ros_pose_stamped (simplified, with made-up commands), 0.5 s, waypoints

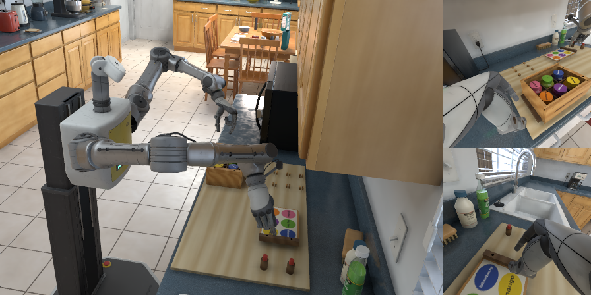R 742 -263 83, 42 1 -91, 1 -100 0, 15, tips 15 29 134, 16 73 136, 7 47 80, -11 44 71. L 480 327 139, -7 -41 -91, -99 17 0, 24, tips 14 -23 134, 16 -79 136, 7 -47 80, -11 -43 72. Base. Camera 706 -1369 907, -12 89 -45, 98 16 6
right_pose: {position: {x: 0.7415, y: -0.2631, z: 0.0829}, orientation: {x: -0.976, y: -0.004, z: -0.216, w: 0.002}}
right_gripper: {position: 0.0150}
right_thumb: {thumb_x: 0.0150, thumb_y: 0.0288, thumb_z: 0.1344}
right_index: {index_x: 0.0162, index_y: 0.0728, index_z: 0.1358}
right_middle: {middle_x: 0.0067, middle_y: 0.0471, middle_z: 0.0803}
right_ring: {ring_x: -0.0108, ring_y: 0.0438, ring_z: 0.0712}
left_pose: {position: {x: 0.4798, y: 0.3271, z: 0.1389}, orientation: {x: 0.631, y: -0.747, z: 0.136, w: 0.160}}
left_gripper: {position: 0.0242}
left_thumb: {thumb_x: 0.0140, thumb_y: -0.0227, thumb_z: 0.1337}
left_index: {index_x: 0.0162, index_y: -0.0791, index_z: 0.1356}
left_middle: {middle_x: 0.0069, middle_y: -0.0471, middle_z: 0.0800}
left_ring: {ring_x: -0.0105, ring_y: -0.0431, ring_z: 0.0716}
base: {forward: 0.0000, left: 0.0000, turn_left: 0.000}

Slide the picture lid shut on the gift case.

right_pose: {position: {x: 0.7583, y: -0.2639, z: 0.0430}, orientation: {x: -0.977, y: 0.000, z: -0.215, w: 0.001}}
right_gripper: {position: 0.0147}
right_thumb: {thumb_x: 0.0148, thumb_y: 0.0291, thumb_z: 0.1345}
right_index: {index_x: 0.0156, index_y: 0.0727, index_z: 0.1353}
right_middle: {middle_x: 0.0064, middle_y: 0.0475, middle_z: 0.0800}
right_ring: {ring_x: -0.0108, ring_y: 0.0438, ring_z: 0.0714}
left_pose: {position: {x: 0.4798, y: 0.3272, z: 0.1389}, orientation: {x: 0.631, y: -0.747, z: 0.136, w: 0.160}}
left_thumb: {thumb_x: 0.0142, thumb_y: -0.0225, thumb_z: 0.1338}
left_index: {index_x: 0.0163, index_y: -0.0788, index_z: 0.1350}
left_middle: {middle_x: 0.0062, middle_y: -0.0470, middle_z: 0.0800}
left_ring: {ring_x: -0.0105, ring_y: -0.0431, ring_z: 0.0717}
base: {forward: 0.0000, left: -0.0001, turn_left: 0.000}
